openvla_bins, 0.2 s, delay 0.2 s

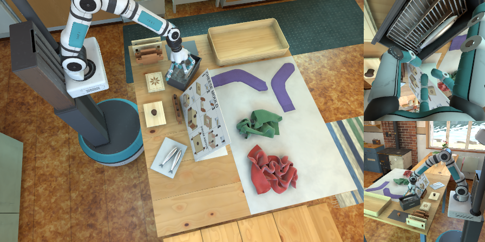R 13 -303 1308, 26 54 80, 78 37 -50, 30, tips 0 -23 133, 113 -37 129, 14 19 133, -13 18 133, -113 -37 129. Base. Camera 1252, 2 -38 -92

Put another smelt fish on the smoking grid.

112 160 114 139 151 158 49 128 128 128 128 128 128 128 128 128 128 128 128 128 128 128 128 128 128
